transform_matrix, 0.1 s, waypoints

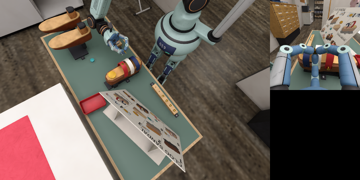R 390 -110 173, 11 99 -10, 86 -14 -50, 7, tips 0 -12 131, 10 6 131, -10 6 131. Base. Camera 708 184 746, -31 -17 -94, -65 75 7
matrix: 0.506 0.856 0.109 0.390 0.028 -0.143 0.989 -0.110 0.862 -0.498 -0.096 0.173; gripper: 0.007; thumb: 0.000 -0.012 0.131; index: 0.010 0.006 0.131; middle: -0.010 0.006 0.131
base: 0.000 0.000 0.000

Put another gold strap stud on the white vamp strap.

matrix: 0.477 0.847 0.233 0.391 -0.114 -0.203 0.972 -0.132 0.871 -0.491 0.000 0.090; gripper: 0.000; thumb: 0.000 -0.006 0.128; index: 0.003 0.002 0.126; middle: -0.004 0.002 0.127
